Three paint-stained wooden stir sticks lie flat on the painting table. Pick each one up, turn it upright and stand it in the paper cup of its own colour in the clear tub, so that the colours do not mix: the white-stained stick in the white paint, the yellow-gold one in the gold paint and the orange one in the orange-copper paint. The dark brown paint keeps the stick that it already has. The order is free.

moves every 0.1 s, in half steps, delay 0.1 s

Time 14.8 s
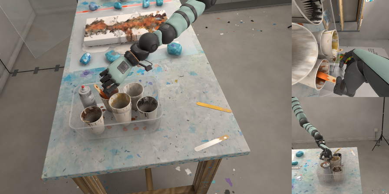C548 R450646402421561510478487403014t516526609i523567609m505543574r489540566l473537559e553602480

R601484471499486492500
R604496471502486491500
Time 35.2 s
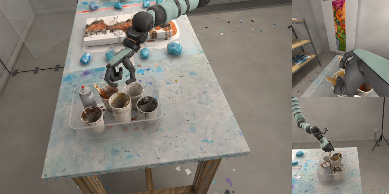C548 R468632389512578439403496476015t516525608i523567609m505544572r489540564l473538558e547602485

R487442564
R491458546
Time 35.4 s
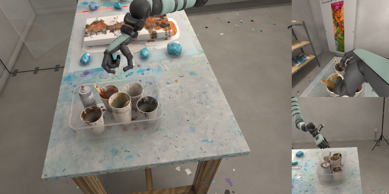C548 R466624397512578439403496476014t516525608i523567609m505543574r489540566l473538559e546604490

R495480525
R498494509
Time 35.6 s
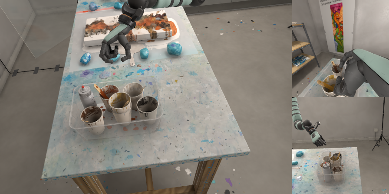C548 R465619402512578439403496476014t516525608i523567609m505543574r489540566l473538559e544604492

R500500500
hold
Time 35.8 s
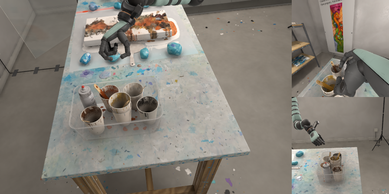C548 R465618403512578439403496476014t516525608i523567609m505543574r489540566l473538559e544604493

hold
hold
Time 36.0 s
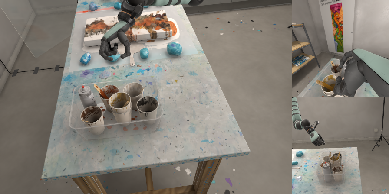C548 R465618403512578439403496475014t516525608i523567609m505543574r489540566l473538559e544604493

hold
hold
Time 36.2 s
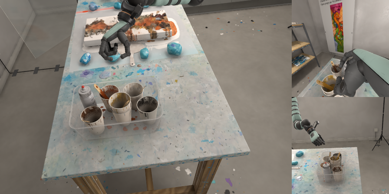C548 R465618403513578439403496475014t516525608i523567609m505543574r489540566l473538559e544603493

hold
hold
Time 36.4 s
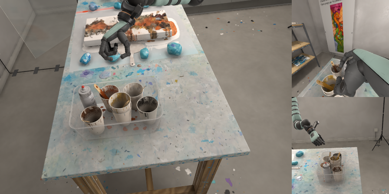C548 R465618403513578439403496475014t516525608i523567609m505543574r489540566l473538559e544603493

hold
hold
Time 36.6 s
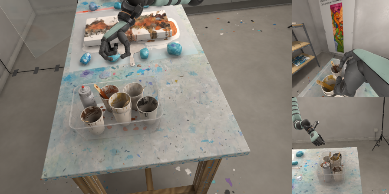C548 R465618403513578439403496475014t516525608i523567609m505543574r489540566l473538559e544603493

hold
hold
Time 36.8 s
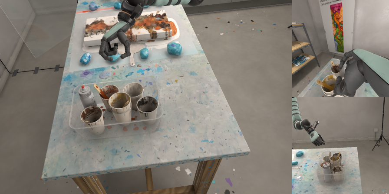C548 R465618403513578439403496475014t516525608i523567609m505543574r489540566l473538559e544603493

hold
hold
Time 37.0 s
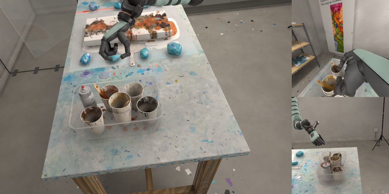C548 R465618403513578439403496475014t516525608i523567609m505543574r489540566l473538559e544603493

hold
hold
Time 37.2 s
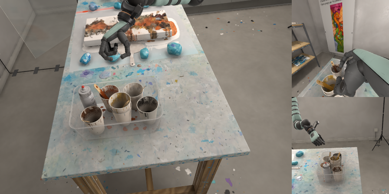C548 R465618403513578439403496475014t516525608i523567609m505543574r489540566l473538559e544603493

done
